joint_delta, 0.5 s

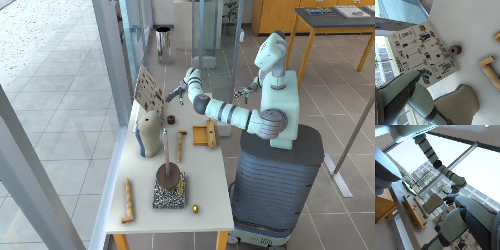R joints 47 117 -116 135 30 64 -24, 231 -300 132, 41 49 -77, 50 59 64, 81, tips 13 -31 89, 18 110 90, 3 111 91. L joints 104 15 -76 68 90 -111 54, 586 -37 234, 18 69 -70, -76 55 35, 81, tips 13 31 89, 18 -110 89, 3 -111 91. Torso joints 205. Base. Camera 190 1175 1142, 20 -74 -64, -97 -25 -1

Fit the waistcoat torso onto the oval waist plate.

R500498499499501500499500t500500500i500500500m500500499 L387428870385142507522500t500500500m500500500 T501 B500500500
